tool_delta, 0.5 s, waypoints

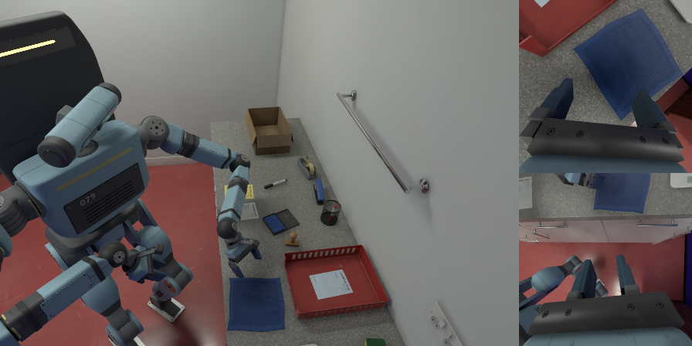R -286 937 574, 58 79 20, 32 0 -95, 34. L 4 1088 699, 50 77 -39, -64 3 -77, 94. Camera 1179, 3 66 75, 100 -4 0

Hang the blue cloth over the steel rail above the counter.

R500500500501501500500 L493553506493490504500
